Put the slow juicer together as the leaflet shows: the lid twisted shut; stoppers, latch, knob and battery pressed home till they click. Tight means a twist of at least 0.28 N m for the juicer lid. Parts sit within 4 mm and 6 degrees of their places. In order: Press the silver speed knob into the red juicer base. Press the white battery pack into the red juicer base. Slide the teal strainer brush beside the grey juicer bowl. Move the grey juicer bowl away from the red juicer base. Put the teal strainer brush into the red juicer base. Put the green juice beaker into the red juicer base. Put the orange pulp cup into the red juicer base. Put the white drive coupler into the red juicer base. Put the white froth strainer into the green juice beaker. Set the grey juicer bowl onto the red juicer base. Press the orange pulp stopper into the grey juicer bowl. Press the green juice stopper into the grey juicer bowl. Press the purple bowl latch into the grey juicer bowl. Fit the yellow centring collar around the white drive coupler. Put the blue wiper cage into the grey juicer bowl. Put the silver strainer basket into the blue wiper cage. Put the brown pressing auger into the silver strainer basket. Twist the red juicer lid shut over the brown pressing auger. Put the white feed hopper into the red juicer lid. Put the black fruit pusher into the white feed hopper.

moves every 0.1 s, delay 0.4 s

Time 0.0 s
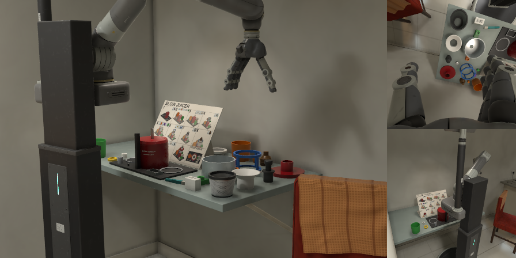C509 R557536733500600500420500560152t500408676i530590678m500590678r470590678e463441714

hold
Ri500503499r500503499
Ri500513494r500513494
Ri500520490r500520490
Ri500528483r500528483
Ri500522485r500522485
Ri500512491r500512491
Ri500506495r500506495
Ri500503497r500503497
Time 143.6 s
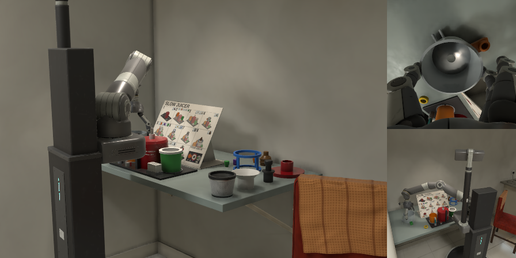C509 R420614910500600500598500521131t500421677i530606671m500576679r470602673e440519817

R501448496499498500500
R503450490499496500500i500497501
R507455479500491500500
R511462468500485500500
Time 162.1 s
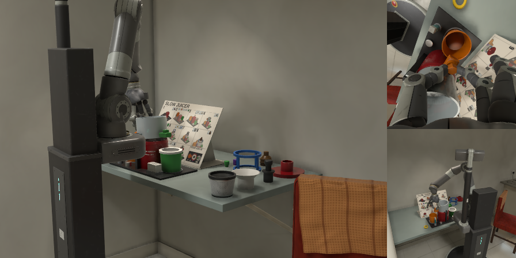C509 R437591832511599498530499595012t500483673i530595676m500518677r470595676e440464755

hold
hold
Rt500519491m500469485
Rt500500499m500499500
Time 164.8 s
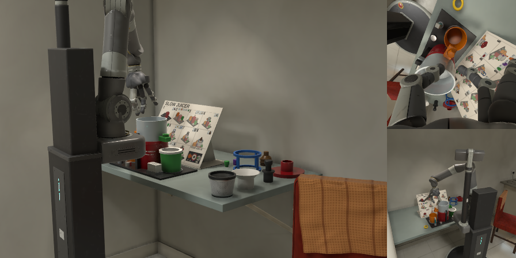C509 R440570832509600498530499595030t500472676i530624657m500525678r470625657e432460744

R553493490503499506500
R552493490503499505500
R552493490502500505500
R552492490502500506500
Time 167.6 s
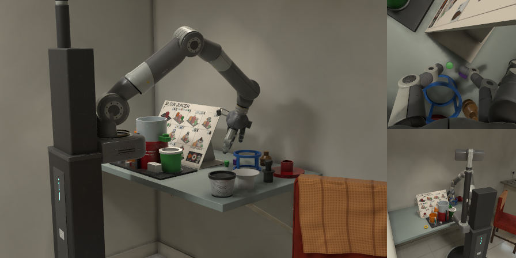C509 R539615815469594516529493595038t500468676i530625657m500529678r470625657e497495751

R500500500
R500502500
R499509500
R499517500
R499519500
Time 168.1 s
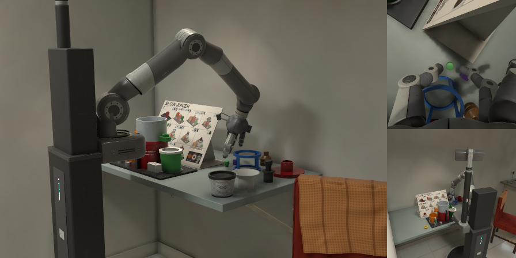C509 R539618815469594516529493595038t500468676i530625657m500529678r470625657e498497751

R500517500
R500514500
R500511500
R500505500500500500500
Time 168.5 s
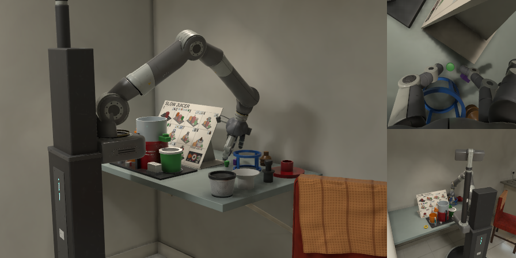C509 R539622815469594516529493595038t500468676i530625657m500529678r470625657e500499752

R500501500
hold
Rt500504500m500495500
Rt500512500m500488500
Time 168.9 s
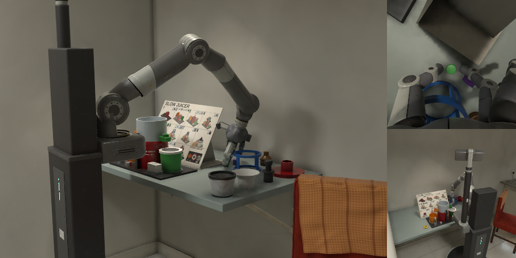C509 R539628815469594516529493595038t500468676i530625657m500529678r470625657e502502753

Rt500512500m500488500
Rt500512500m500493500
Rt500503499i500498501m500494498r500499501
Rt500505497i500494505m500487494r500495504
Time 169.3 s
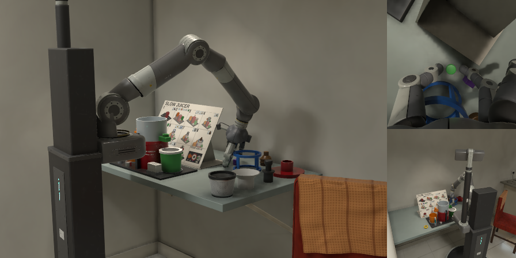C509 R539629815469594516529493595036t500469676i530625657m500528678r470625657e502502753

Rt500509495i500493506m500480491r500493506
Ri500492506m500482493r500493506
Rt500512496i500492506r500492506
Ri500492506r500492506
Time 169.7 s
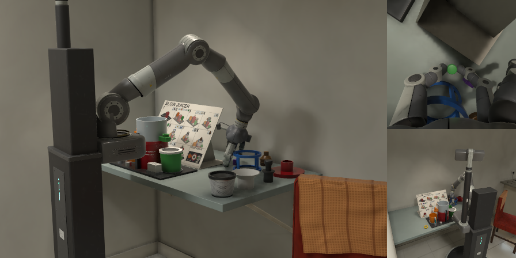C509 R539629815469594516529493595019t500478676i530623658m500521679r470625657e502502753

Ri500492505r500492506
Ri500492505r500492505
Ri500492505r500492505
R500498500t500514495i500492505m500478491r500495503
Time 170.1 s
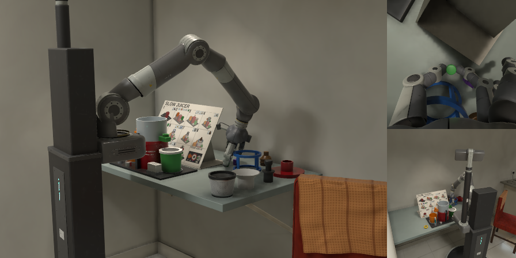C509 R539629815469594516529493595018t500478675i530614665m500519677r470615665e502502753

R500488500t500523490i500493504m500465483r500496502
R500474500t500528486i500494503m500458476r500496502
R500460500t500529486i500496502r500496502
R500451500i500496502m500458476r500495502
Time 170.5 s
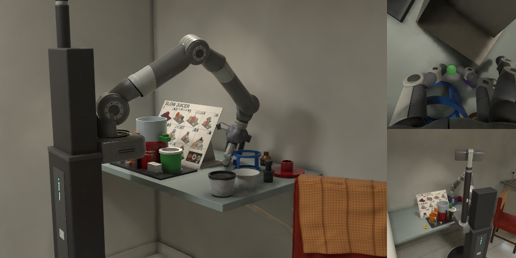C509 R539629815469594516529493595018t500478675i530605671m500519678r470606671e502502753

R500447500
R500446500r500496502
R500446500i500498500r500497501
R500446500
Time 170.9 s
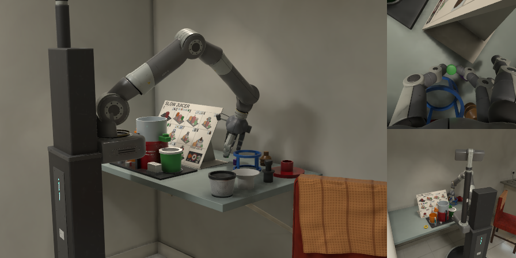C509 R539615815470594516529493595016t500479675i530598675m500518677r470601674e498497751

R499446500
R497446499
R489448497500501501500
R480453494500502501500
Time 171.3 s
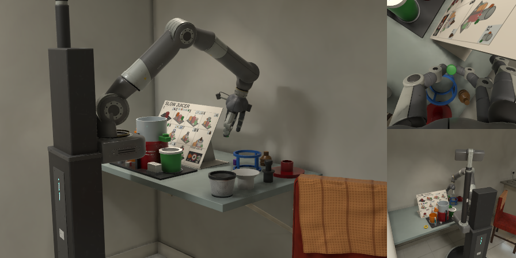C509 R539591815470594517529493595016t500479675i530594676m500518677r470596676e490487749

R467463490500502501500
R458472488499503501500
R452481487499504501500
R449489485500504501500
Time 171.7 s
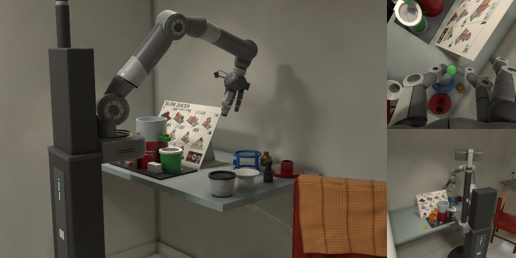C509 R536568814470594517531492595016t500479675i530594676m500518677r470595676e481479746

R449499484500504501500
R450508485499504501500
R452519487499504501500
R456528487500503501500
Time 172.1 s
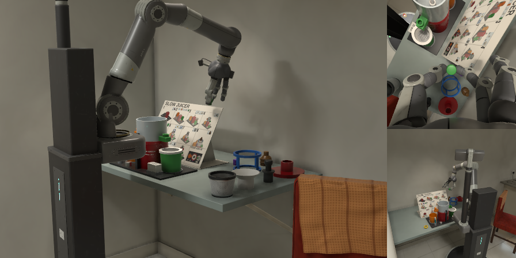C509 R517557809471594519536493593016t500479675i530594676m500518677r470595676e463467740

R459533488500503501500
R462536489500503500500
R463536489500503500500
R465533489500503500500
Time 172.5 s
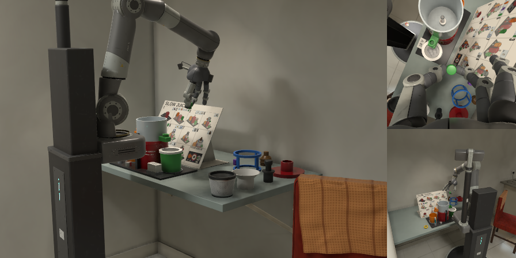C509 R495562802472594520541493591016t500479675i530594676m500518677r470595676e442461735

R472526492500502500500
R481518494499502500500
R491509497
hold
